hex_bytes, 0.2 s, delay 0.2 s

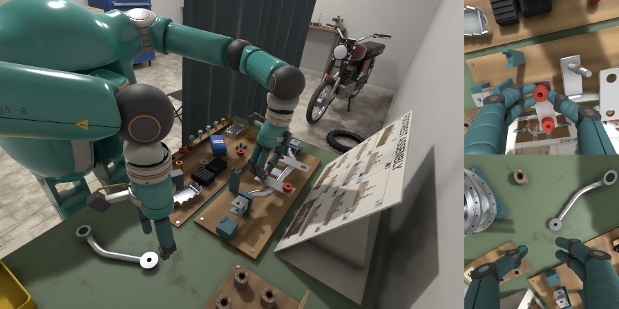R -92 377 274, 0 100 1, -51 -1 86, 43, tips 0 -31 146, 12 29 146, -12 29 147. L 123 406 516, -4 100 -1, 74 3 67, 15, tips 0 16 145, 12 -17 146, -12 -15 146. Base. Camera 1346, 5 57 82, 100 -9 0

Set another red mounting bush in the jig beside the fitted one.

800800800800800800A87800800800800800800800800800800800800800800800FFA800800800800800800800800800800800800
